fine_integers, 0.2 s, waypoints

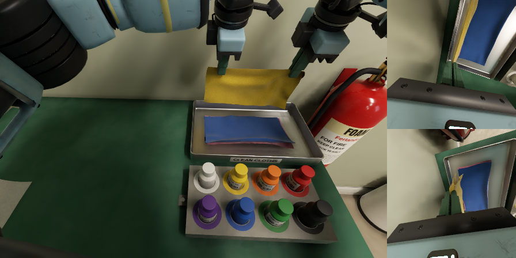R 656 -170 181, 25 4 -97, -96 -14 -25, 2. L 634 12 182, 26 4 -96, -96 -13 -26, 2. Base. Head 10 48. Camera 224 14 398, 66 12 -74, 17 -98 0
65617,-16983,18052,-22201,19234,-2399,222,63400,1240,18239,-22082,19202,-2526,200,0,0,0,1750,8393

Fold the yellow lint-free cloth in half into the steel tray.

65733,-17063,16853,-22204,19235,-2412,425,63498,1255,17038,-22078,19187,-2516,0,-4,5,1,1735,8394
